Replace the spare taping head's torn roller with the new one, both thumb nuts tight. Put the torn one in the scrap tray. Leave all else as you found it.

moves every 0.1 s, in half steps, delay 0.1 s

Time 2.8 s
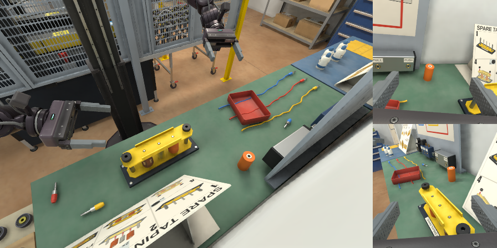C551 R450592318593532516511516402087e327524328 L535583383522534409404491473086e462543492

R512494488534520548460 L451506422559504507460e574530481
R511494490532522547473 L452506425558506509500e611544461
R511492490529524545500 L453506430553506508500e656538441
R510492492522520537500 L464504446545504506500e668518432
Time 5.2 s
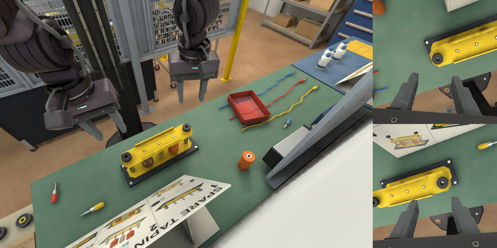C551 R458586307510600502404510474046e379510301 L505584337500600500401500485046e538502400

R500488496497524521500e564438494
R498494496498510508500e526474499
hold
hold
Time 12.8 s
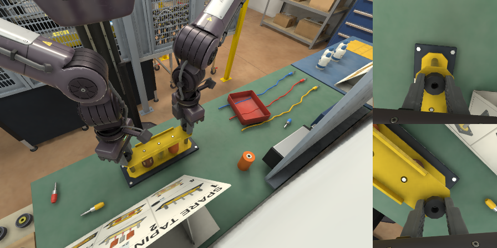C551 R458621309500600500491500400027e399505302 L503621339500600500564500423027e536526399

R497496501500384500500e506498501 L498498499500384500500e497498493
R497496501500384500500e503502502 L498498499500384500500e498498496
R497496501500392500511 L498498499500392500511
R496496500500434500500 L498498499500434500500
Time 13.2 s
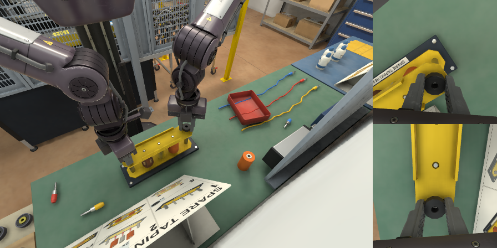C551 R458621309500600500578500438027e400504302 L503621339500600500599500511027e536526399

R496496500500476500500 L498498499500476500500
hold
hold
hold
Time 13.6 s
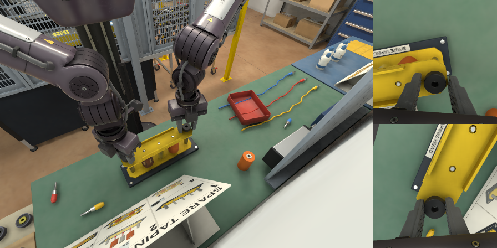C551 R457620309500600500589500455035e400503303 L503620338500600500595500531038e536527399

R500500504500508500500 L498498503500508500500
R501500503500548500500 L498498503500548500500
R499500502500590500500 L499498502500590500500e499478490
R497500501500610500500 L499498502500608500500
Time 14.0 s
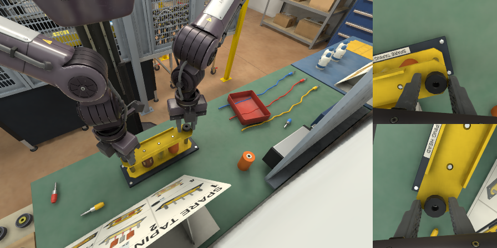C551 R457620309500600500575500434038e398506302 L502620338500600500600500506038e536525398

R497498501498612499500 L497498501500612500500
R499498502498612499500 L497498501500614500500e497474489
R499498502500612500500 L499498502500612500500
R499498502500614500500 L499498502500612500500
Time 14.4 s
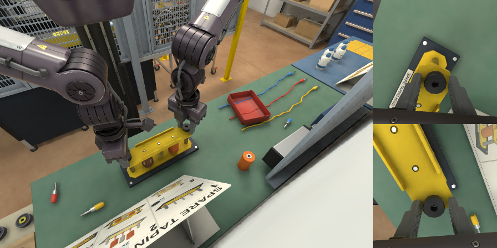C551 R457620309500600500510500401038e395511301 L502620338500600500577500436038e536521396

R499500502500612500500 L499498502500612500500e493472484
R498500503500612500500 L499498502500612500500
R496498502500612500500e495526501 L499498502500614500500
R497498501500612500500 L499498502500612500500
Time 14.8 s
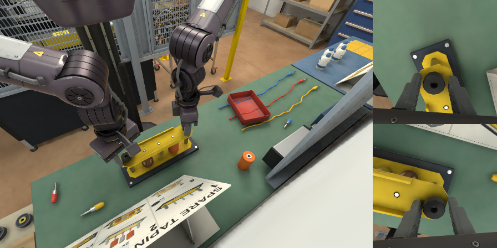C551 R457620309500600500424500435038e391520300 L502620338500600500492500400038e535513393

R499500502500612500500 L498498503500612500500
R499500502499612502500 L498500503500612500500
R499498502499612502500e501520503 L499498502500612500500e487470483
R499498502500612500500 L499498502500612500500
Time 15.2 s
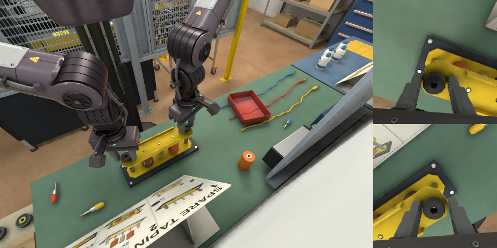C551 R457620309500600500400500504038e389524301 L502620338500600500426501433038e533509391

R499498502500612500500e502502501 L499498502500612500500e494486494
R498500503500614500500 L499498502499614502500e500500500
R501498503498612499500e506498501 L501498503500612500500e498500499
R498500503500612500500e504500500 L501498503500612500500e498502496
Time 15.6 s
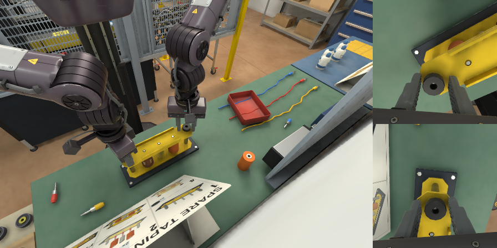C551 R457621309500600500447500585038e389526301 L502620338500600500403500523038e531505390

R501496503500612500500e507494500 L499498502500612500500e499506497
R498500503500612500500 L499500502500612500500e498502496
R499498502500604500477e503504502 L498500503500604500477e498504499
R497500501500566500500 L499498502500564500500
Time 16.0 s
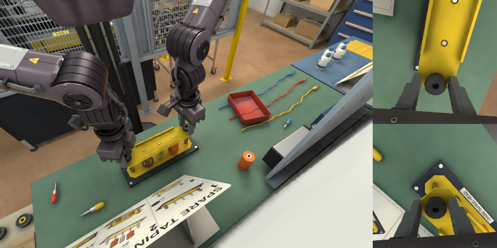C551 R457620309500600500528500596038e389526301 L503620338500600500452500588038e531505390

L499498502500522500500
L499498502500504500500
R499498502500500500500
hold
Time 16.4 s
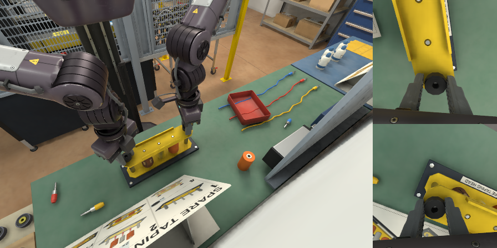C551 R458620309500600500546500589027e389526301 L502620338500600500470500595028e531505390

R498498499500492500500 L500498500500492500500
R498498499500450500500 L500498500500450500500
R498498499499408502500e513476498 L500498500500406500500
R497498501499388502500 L497498501500388500500
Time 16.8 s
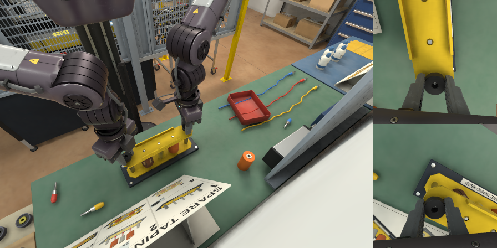C551 R458620309500600500522500597027e390524301 L502620338500600500447500585027e533508391

R497498501500384500500 L497498501500386500500
R497498501500384500500e514472499 L497498501500386500500
R497498501500384500500 L497498501500384500500
R497498501500384500500 L497498501498384499500
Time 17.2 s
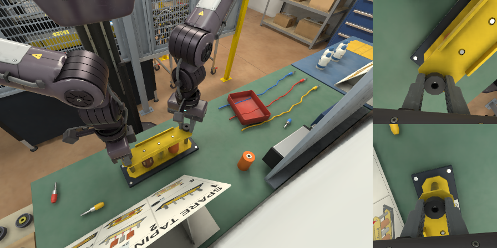C551 R458620309500600500448500586027e391519300 L503620338500600500403500524027e535513393

R497498501500384500500e515470502 L497498501500384500500
R497498501500386500500 L497498501500386500500
R497498501500384500500 L497498501500386500500
R497498501500384500500e522470506 L497498501500384500500
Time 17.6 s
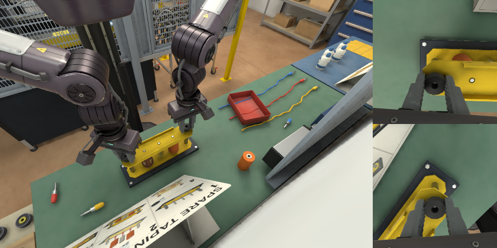C551 R458620309500600500401500515027e394513301 L503620338500600500419500441027e536520396

R497498501500386500500 L497498501500384500500e498522503
R496498500500384500500 L497498501500384500500
R496498500500384500500 L497498501500386500500e497510498
R496498500500384500500e511488504 L497498501500386500500e498502496
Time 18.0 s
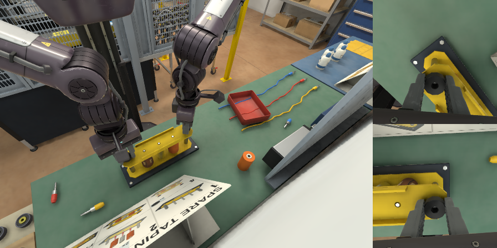C551 R458620309500600500433500425027e399504302 L503620339500600500505500400027e536525398

R496498500500384500500e500504500 L497498501500384500500e498502496
R496498500500386500500e498506499 L498498499500384500500e498500496
R496498500500386500500e502502501 L498498499500384500500e496502495
R496498500500384500500e500504500 L498498499500384500500e497498493
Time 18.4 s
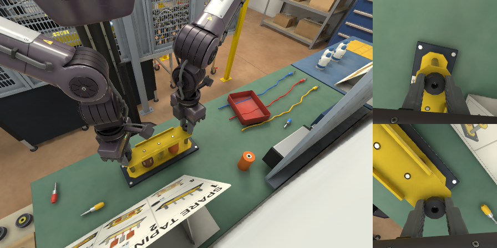C551 R458620309500600500515500401027e399504302 L503620339500600500580500440027e536526399

R496498500500384500500e500498500 L498498499500384500500
R496498500500386500500e503498502 L498498499500384500500e498500496
R496498500500394500500 L498498499500392500500
R496498500500432500500 L498498499500434500500
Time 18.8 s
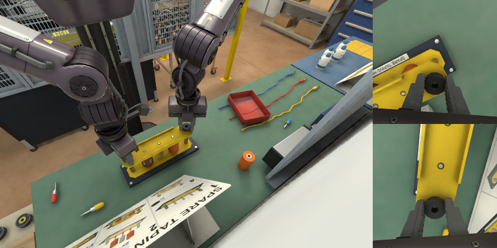C551 R458620309500600500579500439027e399504302 L503620339500600500599500513027e536526398

L498498499500476500500
hold
hold
L497498501500500500500
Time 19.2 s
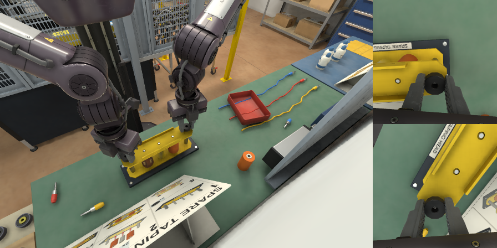C551 R458620309500600500594500466027e400502303 L503620339500600500591500542027e536527399

hold
hold
hold
L497498501500500500500
hold
hold
hold
R497498498500500500511 L497498501500500500511
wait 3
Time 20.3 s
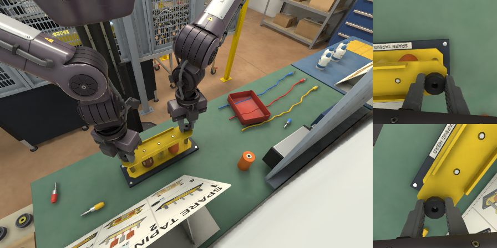C551 R458620309500600500594500466029e400502303 L502620339500600500591500542027e536527399

R497498501
R498498503500502500500
R498498503
R499498502500530500500 L499498502500532500500
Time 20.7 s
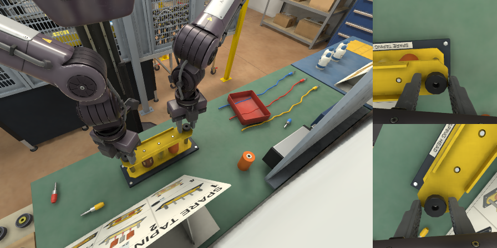C551 R457620309500600500594500465038e400502303 L502620338500600500591500542038e536527399

R499498502500576500500 L499500502500578500500
R499500502500604500500 L500500500500604500500
R499500502500612500500 L498498499500612500500e497476486
R499500502500612500500 L497498501500614500500
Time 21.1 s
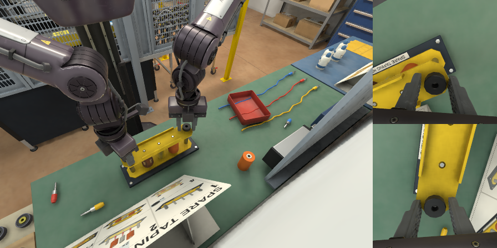C551 R457620309500600500567500426038e398506302 L503620338500600500600500495038e536525398

R499498502498612499500 L499498502498612499500
R498498503498612499500 L498498503498612499500e495474485
R498498503500612500500 L498498503500612500500
R499500502500612500500e496524500 L499498502500612500500
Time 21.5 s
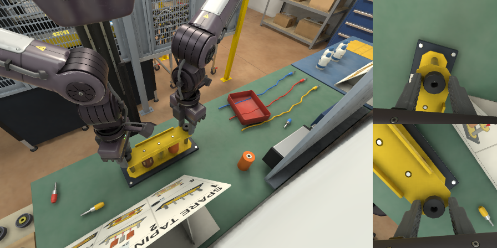C551 R457620309500600500488500401038e394513301 L502620338500600500561500421038e536519396

R499500502500612500500 L499498502500612500500e491470483
R499498502500612500500 L499498502500612500500
R499498502500612500500 L500498500500612500500
R497500501500612500500 L499498502500612500500
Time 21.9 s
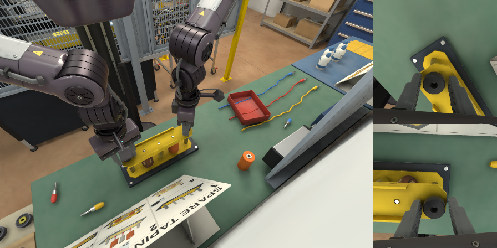C551 R457620309500600500412500453038e391520300 L502620338500600500471500404038e534511393

R499498502498614499500 L499498502498612499500e485472482
R499498502499614502500 L499498502498612499500
R498498503500612500500e502520504 L498498503500614500500
R498500503500612500500e504502500 L501498503500612500500e491490488
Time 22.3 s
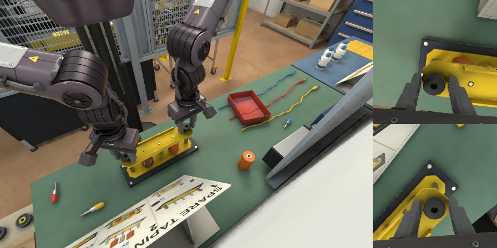C551 R457620309500600500407500537038e389526301 L502620338500600500408500460038e531505390

R499500502500612500500e506500501 L499498502500612500500e500504500
R501498503500612500500e507496500 L499498502500612500500e501506498
R499498502500612500500 L500500504500612500500e498500496
R499498502500612500500e504500500 L498500503500612500500e499502497
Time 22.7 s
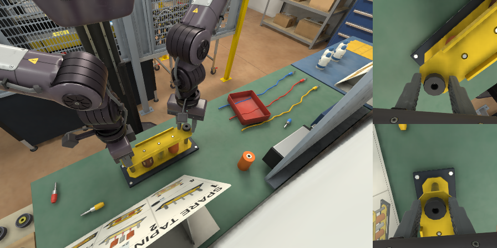C551 R457620309500600500466500594038e389525301 L502620338500600500410500543038e531504390

R496500502500612500477 L497498501500612500477e498504496
R499498502500582500500 L499498502500582500500
R499498502500536500500 L499498502500538500500e498502496
R499498502500508500500 L499498502
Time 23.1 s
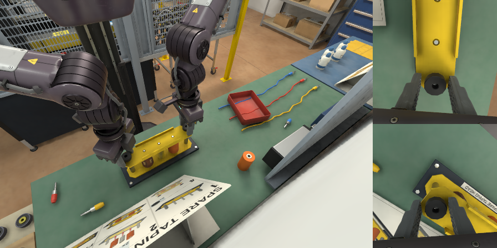C551 R457620309500600500534500594035e388527301 L502620338500600500458500591038e531504390

hold
hold
hold
R498498499499470502500 L500498500500468500500
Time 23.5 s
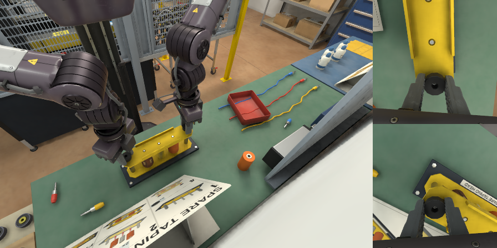C551 R458620309500600500535499594027e388527301 L502620338500600500459500591027e531505390

R498498499497422501500e513482498 L500498500500422500500
R498498499498392499500 L500498500500394500500
R498498499498384499500e515470498 L499498502500384500500
R498498499498384499500 L499498502500384500500
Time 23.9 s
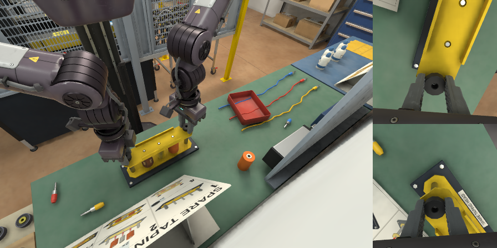C551 R458620309500600501487499599027e389524301 L502620338500600500421500561027e533509392

R497498501498384499500 L499498502500386500500
R497498501498382499500 L499498502500386500500
R497498501498382499500e518470501 L499498502500384500500e503524507
R497498501500384500500 L497498501500384500500
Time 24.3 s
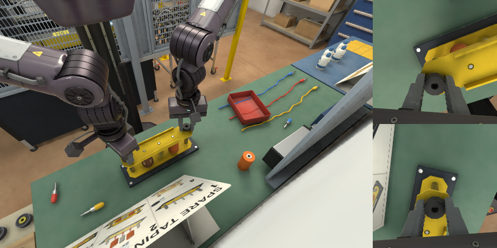C551 R458620309500600500415500553027e392518300 L503620338500600500403500477027e535516395

R497498501500384500500 L497498501500384500500
R497498501498384499500 L497498501500384500500
R497498501500384500500e520468505 L497498501500384500500
R497498501500386500500 L497498501500386500500
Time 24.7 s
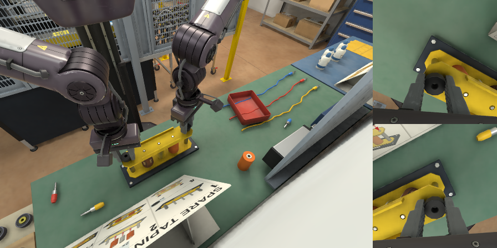C551 R458620309500600500405500468027e395511301 L503620338500600500456500410027e536522397

R497498501500386500500 L496498500500386500500e496520500
R496498500500384500500 L496498500500384500500e496504495
R496498500500384500500e511486504 L496498500500384500500e498502496
R496498500500386500500e500504500 L497498498500384500500e498500496
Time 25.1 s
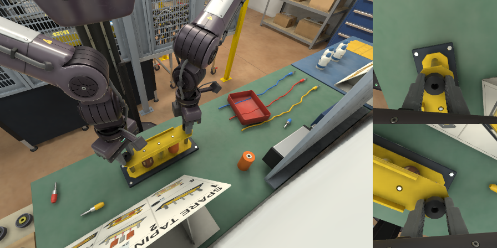C551 R458620309500600500475500403027e399504302 L503620339500600500550500414027e536525398

R496498500500384500500e498508499 L497498498500384500500e498500496
R496498500500384500500e502502501 L497498498500384500500e498498496
R496498500500386500500e502504501 L497498498500386500500e498500496
R496498500500384500500 L497498498500386500500
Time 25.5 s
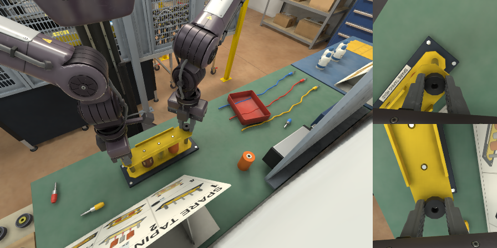C551 R458620309500600500549500413027e399504302 L503620339500600500596500473027e536525398

R496498500500386500500 L499498497500384500500
R496498500500416500500 L499498497500414500500e497514501
R497498498500462500500 L499498497498462499500
hold
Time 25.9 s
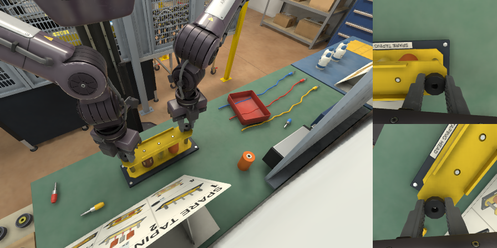C551 R458620309500600500596499473027e401501303 L502620339500600500587500549027e536528399

hold
L497498501500500500500
hold
hold
hold
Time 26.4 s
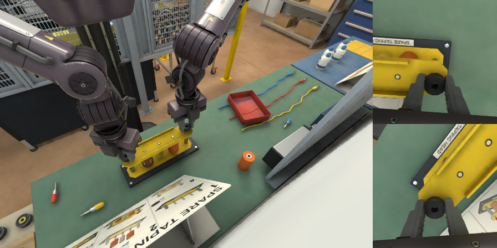C551 R458620309500600500597500477027e401500303 L502620339500600500585500553027e536528399

R497498498499502502511 L497498501500502500511
hold
hold
hold
R499498502500506500500 L499500502500506500500
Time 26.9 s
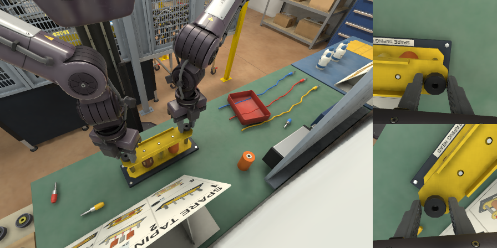C551 R457620309500600500597500477038e402500304 L502620338500600500585500552038e536528399

R498498503500542500500 L499500502500544500500e498476487
R498500503500586500500e473544486 L500498500500586500500
R499500502500608500500 L498496499498608499500e498466485
R497500501500614500500 L497498501500612500500
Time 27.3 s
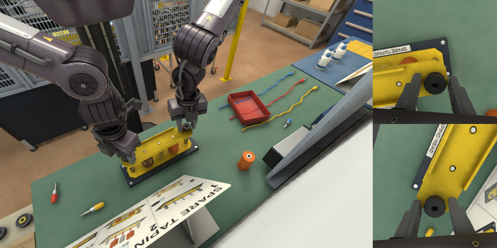C551 R457620309500600500578500438038e397507302 L503620338500600500599500511038e536523397

R499498502498612499500 L500498500500612500500
R496500502500612500500 L500500504500612500500
R499498502500612500500 L499498502500612500500
R499498502500612500500 L498498503500612500500
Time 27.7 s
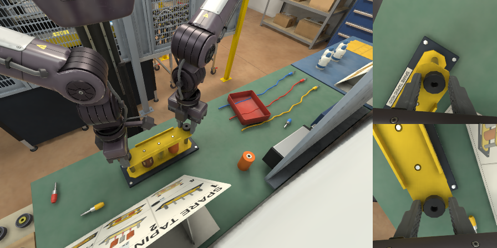C551 R457620309500600500504500400038e393514300 L503620338500600500574500432038e536518395

R499498502498612499500 L499498502498612499500
R499498502498612499500e497520501 L497498501500612500500
R499500502500612500500 L498498503500612500500
R499500502500612500500e499516502 L499498502500612500500e489470484
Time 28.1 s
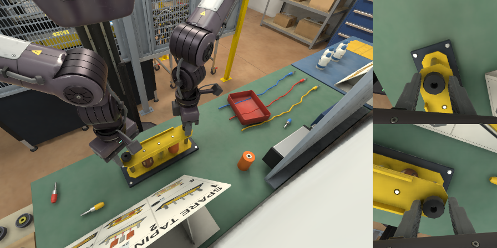C551 R457620309500600500435500424038e392518300 L502620338500600500508500400038e535514394

R498500503500612500500 L499500502500612500500
R499498502500612500500 L499498502500612500500
R497498501500612500500 L499498502500612500500e483470481
R499498502500612500500 L499498502498612499500
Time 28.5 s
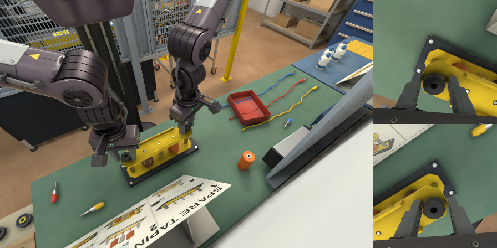C551 R457620309500600500400500499038e390523301 L502620338500600500430500429038e533508391

R499498502500612500500e503514502 L499498502498612499500e496496495
R499498502500612500500e509496501 L498498503500612500500e500506500
R501498503500612500500e509498501 L501500503502612501500e499504497
R500498504500612500500e509496501 L501498503500614500500e499506497
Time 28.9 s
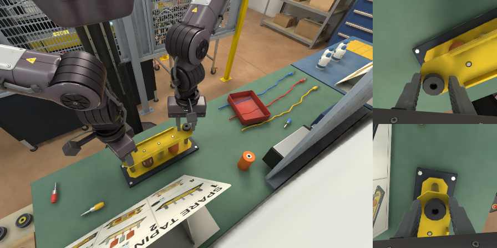C551 R457620309500600500442500582038e389525301 L502620338500600500401500517038e531504390

R498500503500612500500 L499498502500612500500
R499498502500608500477e506500501 L499498502500608500477e498502499
R497500501500570500500e512492500 L497498501500570500500
R501498503500526500500 L498500503500524500500
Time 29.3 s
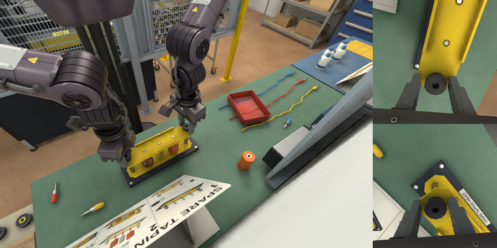C551 R457620309500600500512500599038e389525301 L502620338500600500439500579038e531504390

hold
hold
L502500501500500500500
R497498498500494500500 L502498501500494500500
